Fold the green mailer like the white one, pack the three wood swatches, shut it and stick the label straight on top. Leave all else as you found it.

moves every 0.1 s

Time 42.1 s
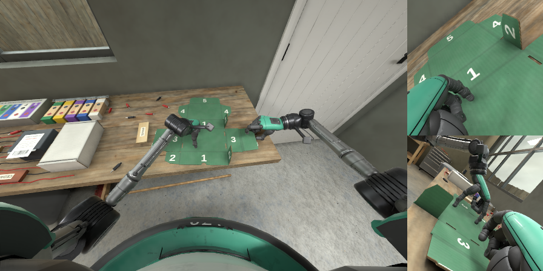C551 R552621346443582501418443501034t516513609i516579609m506544574r490540566l479539560e601572270 L494625348514599498486500401055t515501624i515405625m506456574r490460566l479461560e431595259 E501550

R486486501e501498499 Lt498494500i501514501
R483490501t500503499
R484496500500500499500t500503499 Lt500492501
R486498497499500494500t499503499 Lt502492501i503513501
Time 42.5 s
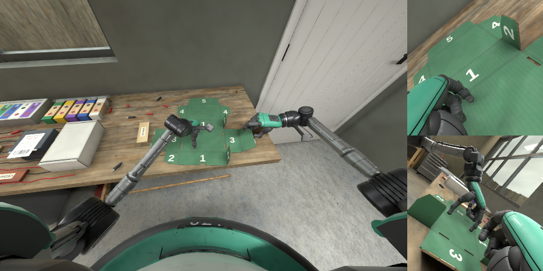C551 R549617346442582501418442500032t516515607i516579609m506544574r490540566l479539560e603571270 L493626348513599498487500401054t512501624i514408625m506456574r490460566l479461560e431596260 E501550

R484497493499500488500t499502500 Lt503491501
R478489493499499484500
R471480496499500483500t502500501 Lt504489501
R466473501499500483500t501499501 Lt505488502i504512502
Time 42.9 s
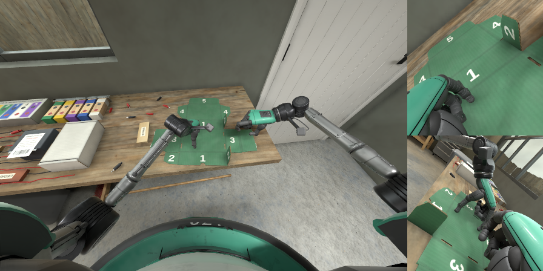C551 R541611343463593501407463500030t515516608i516579609m506544574r490540566l479539560e608567268 L493625348513599499487500401054t513502624i514408625m506456574r490460566l479461560e432596259 E501550

R462474502499500484500t500498501
R458479503499500490500 Lt505487502
R456484503t500499500e488496518
R456492502 Lt505486501
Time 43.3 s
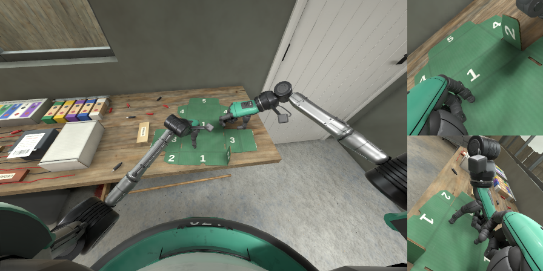C551 R524603343475597500403475500032t515515608i516579609m506544574r490540566l479539560e605564275 L493625348513599499487500401054t513501624i515409626m506456574r490460566l479461560e431596259 E501550

R458498503
R466505502 Lt505485500i502512501
R475509503
R483513502500500501500
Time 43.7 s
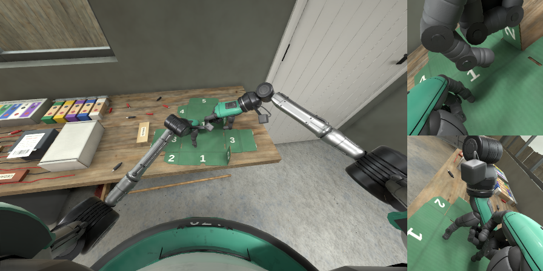C551 R512604343475597500403475500032t516515608i516579609m506544574r490540566l479539560e598566280 L493625348513599498487500401049t515497624i515409626m506456574r490460566l479461560e432596259 E501550

R487515502500500502500
R492515502500500504500
R496513502500501504500 Lt503492501i502511501
R499508502500501503500
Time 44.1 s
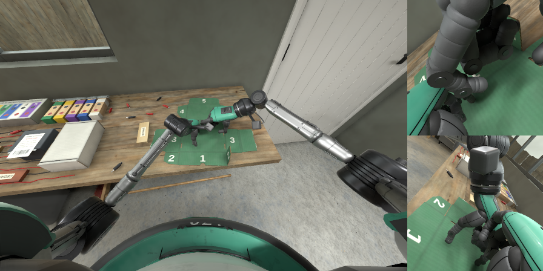C551 R508610343470595500405470501032t516515608i516579609m506544574r490540566l479539560e595570279 L493625348513599498487500401044t516492624i515410626m506456574r490460566l479461560e432595259 E501550

R501502502 Lt503496501
R505492502500499499500 Lt502498501i502508500
R512483502500499497500 Lt502500501
R522480502500500496500 L501518496t502501500i501504500
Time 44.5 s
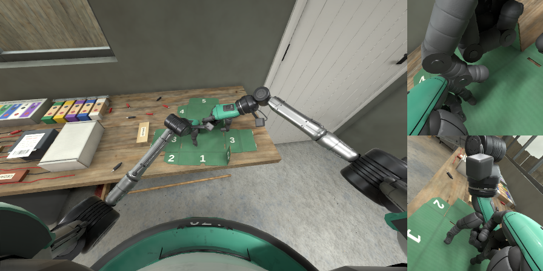C551 R511605343472596501404472500032t516515608i516579609m506544574r490540566l479539560e597568279 L493625348514599498486500401040t516491625i516415626m506456574r490460566l479461560e432595260 E501550

R531485501 Lt502503500i501502500
R539491501499500498500e520488490 Lt502504500i501500500
R544495501e521488487 Lt502505500i500498500
R545496502 Lt502507500i500497500
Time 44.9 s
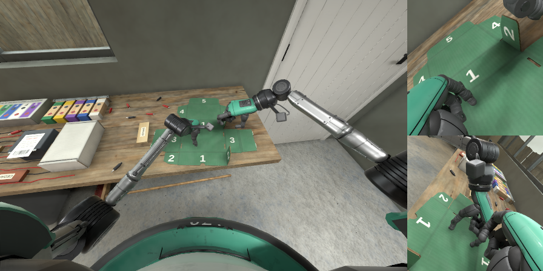C551 R527601343474597500403474500032t516515608i516579609m506544574r490540566l479539560e604564275 L493625348514599498486500401040t516491625i516415625m506456574r490460566l479461560e432595260 E501550

R539496501500500500500 Lt502508500i500496501
R524497501 Lt502509500i500494501
Lt502511499i500493500
Lt501510499i500491500
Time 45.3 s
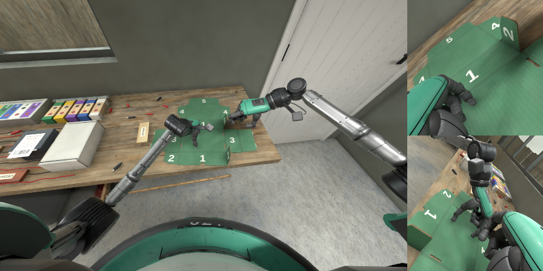C551 R535600343474597501403474500032t516515608i516579609m506544574r490540566l479539560e609562272 L494625348514599499486501401045t516495625i515414626m506456574r490460566l479461560e431596260 E501550

Lt501510499i501491499
Li501490499
Lt500504500i501489499
Lt499504500i501488499
R500502504 Li501487499
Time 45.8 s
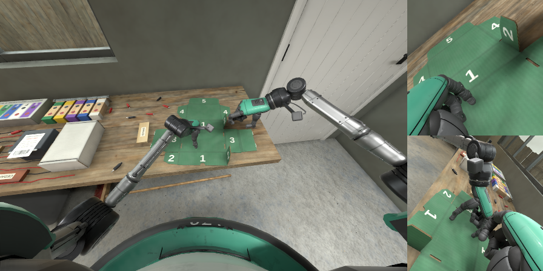C551 R535600343474597501403474500032t516515608i516579609m506544574r490540566l479539560e608562272 L494625348514599499486501401050t516500625i515412626m506456574r490460566l479461560e431596259 E501550

Li501487498
Lt498503499i501487498
Li500496499
Lt498501499i500501501
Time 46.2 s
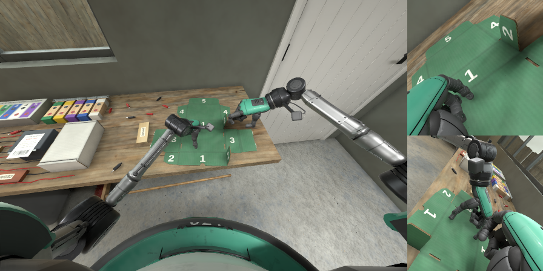C551 R535601343474597501403474500032t516515608i516579609m506544574r490540566l479539560e608562272 L494626348514599497486499401057t516501624i515402624m506456574r490460566l479461560e432595260 E501550

Lt498500500i500502501
R503498502 Li500504501
R509494502 Lt498499500i500505501
R517496503500501498500 Li501506501
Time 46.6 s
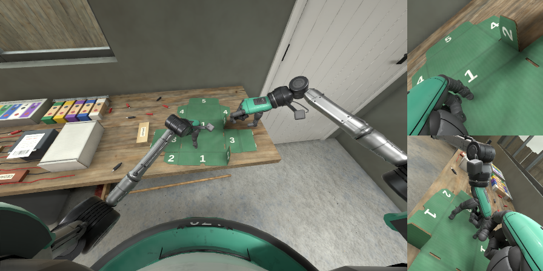C551 R537599343474597501403474500032t516515608i516579609m506544574r490540566l479539560e609561272 L494626348514599498486500401057t516501624i515403625m506456574r490460566l479461560e432596259 E501550

R522505506499503496500 Lt498498500i501507501
R524516508499504494500 Lt498497500i501508501
R524522509499505493500 Li501509501
R523524508499504493500 Lt497496501i500511502
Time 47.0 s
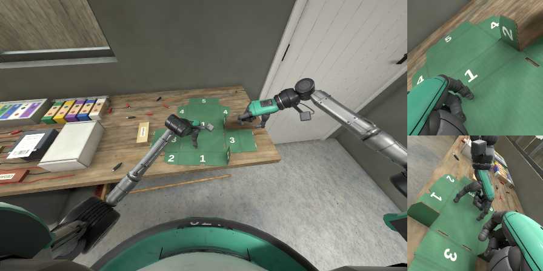C551 R547605346483598501402482506032t516515608i516579609m506544574r490540566l479539560e610560270 L494626348514599498486499401056t516501624i515403624m506456574r490460566l479461560e432596260 E501550

R523525508500504494500 Li501512502
R519527506500502495500 Lt497495501i501513502
R515530502500500495500 Li501513502
R509531498499497497500 Lt497493500i501514501
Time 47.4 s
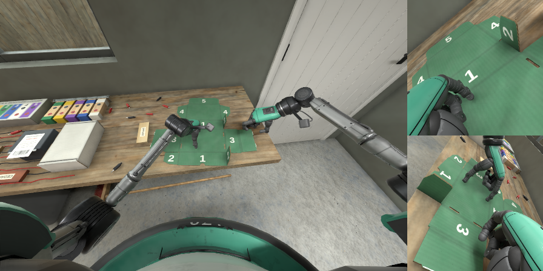C551 R554616347489599501401489508032t516515608i516579609m506544574r490540566l479539560e610562270 L494626348514599498487500401057t516502624i515404625m506456574r490460566l479461560e432596259 E501550

R506532495500495499500e496506501 Li501515501
R503529495500494500500 Lt497492501
R502525497500496499500 Lt496491501i501516501
R500519499500498499500 Lt496490501i501517501
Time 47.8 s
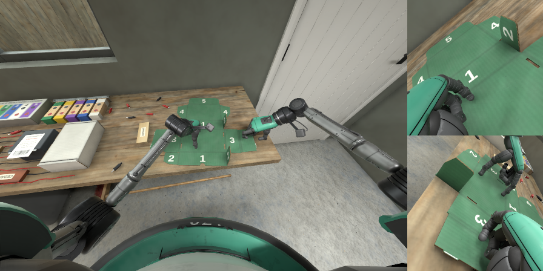C551 R556627345490599500401490501032t516515608i516579609m506544574r490540566l479539560e608564270 L494626348514599498487500401056t516502624i515405625m506456574r490460566l479461560e432596259 E501550

R500516501 Lt496489501
R499512501 Li501517501
R500510501 Lt496488501i501517501
R500506502 Li501517501
